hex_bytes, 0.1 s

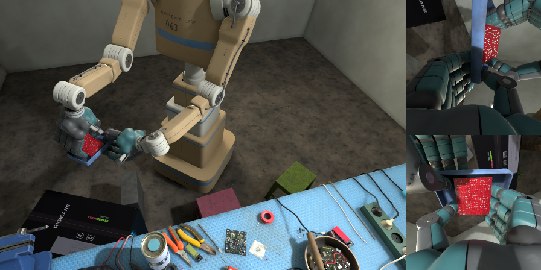R -463 789 640, -17 98 7, -49 -2 -87, 68, tips 0 -48 180, 43 46 184, 14 46 184, -14 46 184, -43 46 184. L -374 827 664, -85 41 34, -37 -91 17, 1, tips 0 17 179, 43 -10 183, 14 -10 183, -14 -10 183, -43 -10 183. Camera 914, 2 76 65, 100 -3 0

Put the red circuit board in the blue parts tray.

800800800800800800A918007DA800800800800800800800800800800800800800800800800800800800FFF800800800800800800800800800800800800800800800
